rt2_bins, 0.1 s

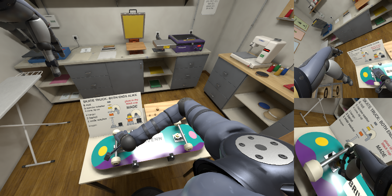R 435 -22 961, 0 0 -100, 98 21 0, 5, tips 17 32 107, 18 60 107, 7 44 65, -10 43 57, -22 41 52. L 467 48 1504, 0 0 -100, -100 0 0, 96, tips 15 12 123, 21 -106 124, 4 -106 125, -13 -107 122, -28 -104 102. Base. Camera 122 -38 1629, 64 -33 -70, -46 -89 0

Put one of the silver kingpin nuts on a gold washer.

0 128 128 128 128 128 103 255 128 128 128 128 128 128 128 128 128 128 128 128 128 128 128 128 128 128 128 128 128 0 128 128 128 128 128 128 128 128 128 128 128 128 128 128 128 128 128 128
